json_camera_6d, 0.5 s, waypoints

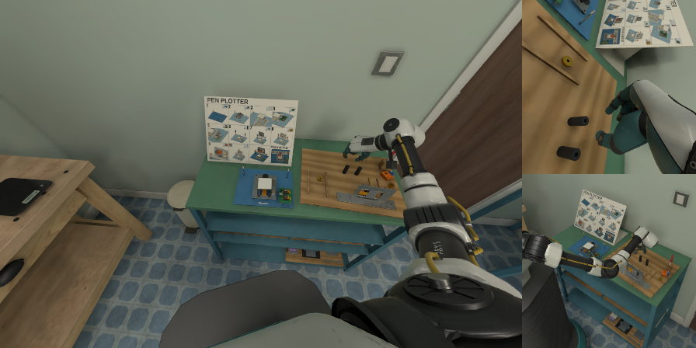R 396 -71 784, 11 36 93, -92 -31 23, 18, tips 15 23 124, 15 70 126, 7 43 75, -10 40 66, -21 39 60. Base. Head -15 48. Camera 655, 0 -65 -76
{"arm": {"position": [0.396, -0.071, 0.784], "rotation": [-0.374, 0.879, -0.295, -0.921, -0.313, 0.233], "gripper": 0.018, "thumb": [0.015, 0.023, 0.124], "index": [0.015, 0.070, 0.126], "middle": [0.007, 0.043, 0.075], "ring": [-0.010, 0.040, 0.066], "little": [-0.021, 0.039, 0.060]}, "base": [0.000, 0.000, 0.000], "head": [-0.260, 0.837]}

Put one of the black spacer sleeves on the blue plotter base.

{"arm": {"position": [0.394, -0.033, 0.819], "rotation": [-0.368, 0.879, -0.302, -0.921, -0.300, 0.251], "gripper": 0.019, "thumb": [0.015, 0.023, 0.124], "index": [0.015, 0.070, 0.126], "middle": [0.007, 0.043, 0.075], "ring": [-0.010, 0.040, 0.066], "little": [-0.021, 0.039, 0.060]}, "base": [0.000, 0.000, 0.000], "head": [-0.260, 0.837]}
